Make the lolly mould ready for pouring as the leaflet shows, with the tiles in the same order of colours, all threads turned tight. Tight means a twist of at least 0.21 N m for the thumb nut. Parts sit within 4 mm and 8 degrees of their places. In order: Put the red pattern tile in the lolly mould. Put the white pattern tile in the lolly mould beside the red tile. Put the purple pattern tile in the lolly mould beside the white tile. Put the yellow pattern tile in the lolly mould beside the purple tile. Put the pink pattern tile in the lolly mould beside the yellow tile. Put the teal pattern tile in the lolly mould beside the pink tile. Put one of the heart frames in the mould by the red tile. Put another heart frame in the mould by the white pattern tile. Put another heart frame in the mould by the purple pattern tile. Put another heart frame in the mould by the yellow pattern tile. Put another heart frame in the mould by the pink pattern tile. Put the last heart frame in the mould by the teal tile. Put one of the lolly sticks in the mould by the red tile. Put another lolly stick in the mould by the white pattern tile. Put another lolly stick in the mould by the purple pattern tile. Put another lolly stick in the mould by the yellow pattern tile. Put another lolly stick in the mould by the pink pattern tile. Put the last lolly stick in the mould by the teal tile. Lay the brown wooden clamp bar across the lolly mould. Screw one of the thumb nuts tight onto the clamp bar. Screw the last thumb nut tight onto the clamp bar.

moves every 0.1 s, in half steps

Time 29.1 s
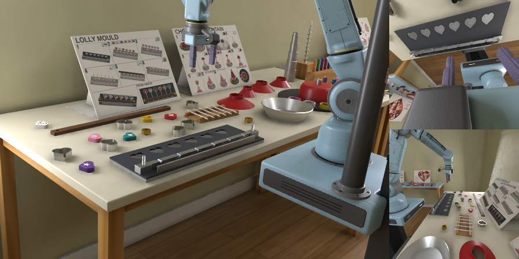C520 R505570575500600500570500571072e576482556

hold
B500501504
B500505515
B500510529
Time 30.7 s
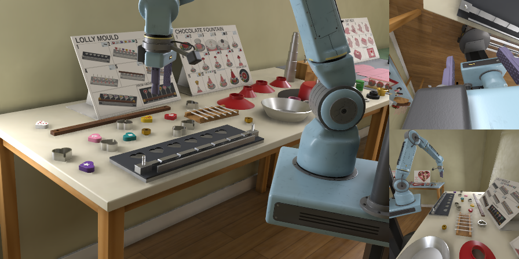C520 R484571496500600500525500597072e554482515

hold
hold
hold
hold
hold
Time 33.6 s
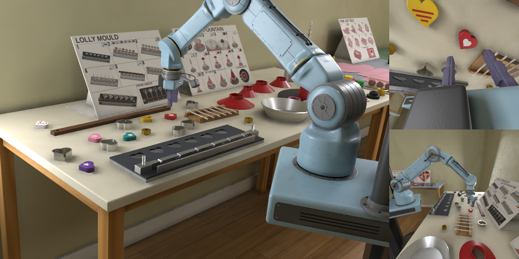C520 R488618625500600500526500597050e538519580

R499514506
hold
R500498500500502500500
hold
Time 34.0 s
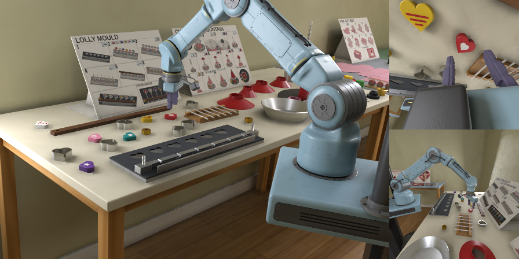C520 R488620626500600500527500596050e537521581

hold
hold
R502508500
R506516503502502500500
R506524503
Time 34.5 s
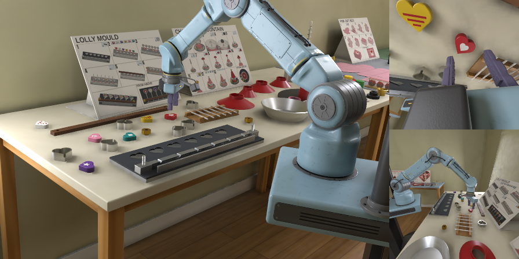C520 R489621626500600500527500596050e537521581

R502528500
R502530500
R502528502
R502520504
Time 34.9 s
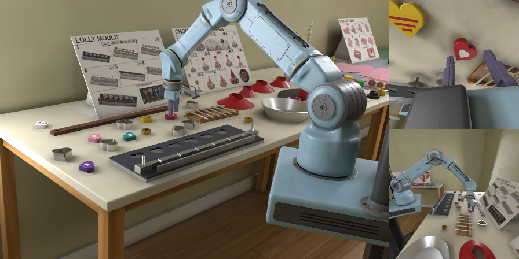C520 R489628626500600501528499596050e536525583

R502512504
hold
R500500502
R500500502500500502483
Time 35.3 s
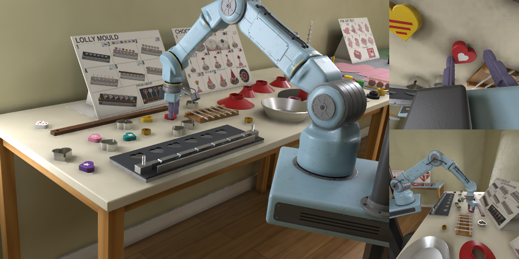C520 R490629627500600501528499596050e535526583

hold
R500500500
hold
hold
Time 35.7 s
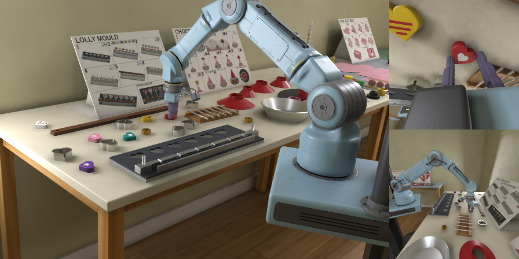C520 R490629627499600500528500596038e536526584

R500500500500500500492
hold
hold
R500482500
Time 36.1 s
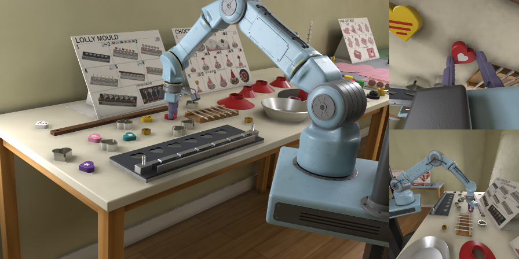C520 R490629627499600500528500596038e536526584

R499464494
R495452471500498500500
R489450442500494498500
R482460411500492498500
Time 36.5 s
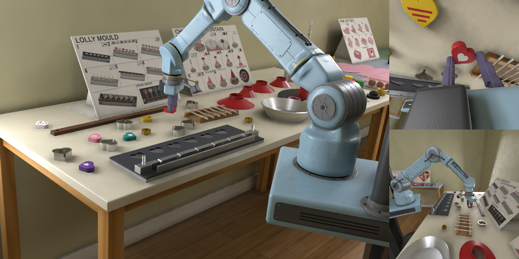C520 R488620621500600501526499597038e537518578

R481478391498490500500
R479492385498488500500
R478496383500488500500
R476500382500486500500e486474446
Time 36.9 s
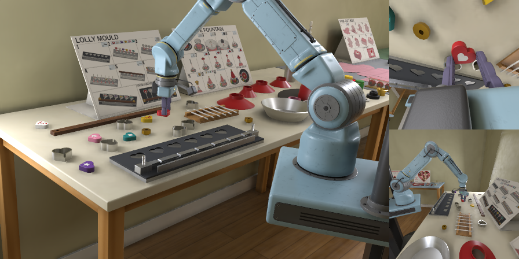C520 R484617595500600500518500598038e535509565

R477500385500486500500e486478448
R478500383500486500500
R478500381500486500500
R477500385500488500500
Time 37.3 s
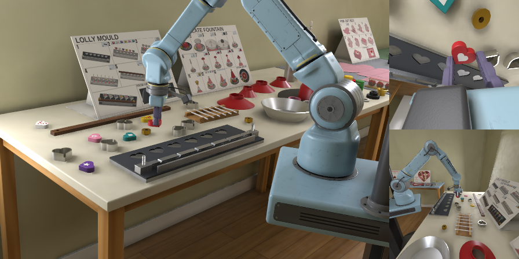C520 R479617570499600501507499600038e531504552

R478500383498488498500
R478504381498488498500
R479508385500490500500
R481512401500492502500
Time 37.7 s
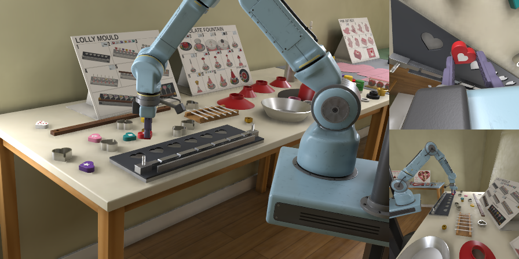C520 R475618544500600500499500600038e527503538

R485518422500494500500
R490522450
R495520477
R499512494
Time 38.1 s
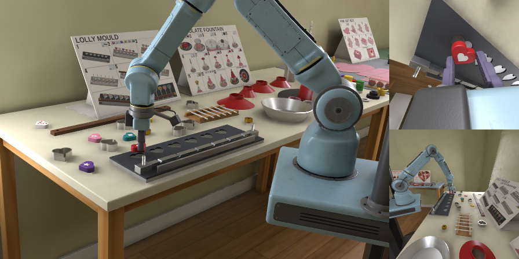C520 R473621532500600500496500600038e523506531

hold
hold
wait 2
R500502500500498500500
R500506500
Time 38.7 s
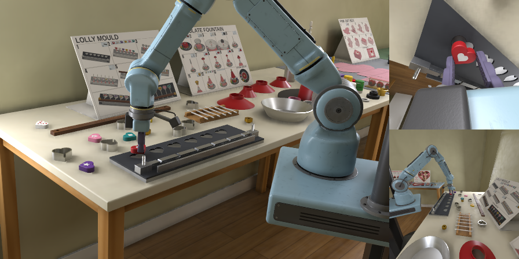C520 R473622532500600500496500600038e522506531

R498510500500498502500
R498512500
R500510500
R500508500
